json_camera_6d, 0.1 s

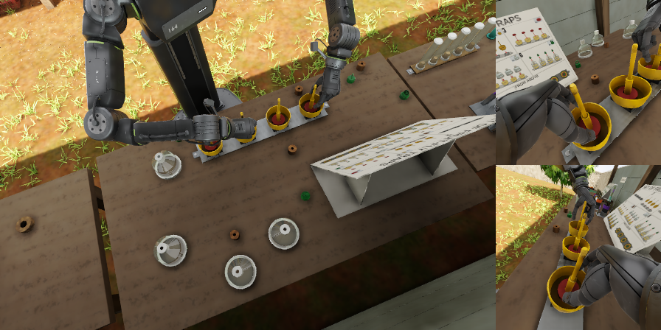R -12 -129 880, 2 -4 100, 99 -11 -3, 31, tips 13 9 105, 13 68 105, 5 37 57, -8 35 51, -18 34 46. L 225 -220 894, -33 41 85, -11 -91 40, 33, tips 13 -5 104, 13 -64 106, 5 -38 54, -9 -35 48, -18 -35 44. Base. Camera 841, -8 -38 -92
{"right": {"position": [-0.012, -0.129, 0.880], "rotation": [-0.114, -0.993, -0.042, 0.993, -0.113, -0.026], "gripper": 0.031, "thumb": [0.013, 0.009, 0.105], "index": [0.013, 0.068, 0.105], "middle": [0.005, 0.037, 0.057], "ring": [-0.008, 0.035, 0.051], "little": [-0.018, 0.034, 0.046]}, "left": {"position": [0.225, -0.220, 0.894], "rotation": [-0.936, -0.042, -0.349, -0.107, -0.911, 0.398], "gripper": 0.033, "thumb": [0.013, -0.005, 0.104], "index": [0.013, -0.064, 0.106], "middle": [0.005, -0.038, 0.054], "ring": [-0.009, -0.035, 0.048], "little": [-0.018, -0.035, 0.044]}, "base": [0.000, 0.000, 0.000]}

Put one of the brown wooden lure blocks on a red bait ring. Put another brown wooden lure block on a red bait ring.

{"right": {"position": [-0.001, -0.112, 0.860], "rotation": [-0.109, -0.994, -0.027, 0.993, -0.108, -0.037], "gripper": 0.035, "thumb": [0.013, 0.006, 0.105], "index": [0.013, 0.071, 0.105], "middle": [0.005, 0.037, 0.061], "ring": [-0.008, 0.034, 0.054], "little": [-0.018, 0.034, 0.047]}, "left": {"position": [0.247, -0.234, 0.891], "rotation": [-0.926, 0.060, -0.372, -0.218, -0.891, 0.399], "gripper": 0.039, "thumb": [0.013, -0.004, 0.104], "index": [0.013, -0.072, 0.106], "middle": [0.005, -0.038, 0.059], "ring": [-0.009, -0.035, 0.051], "little": [-0.018, -0.034, 0.047]}, "base": [0.000, 0.000, 0.000]}
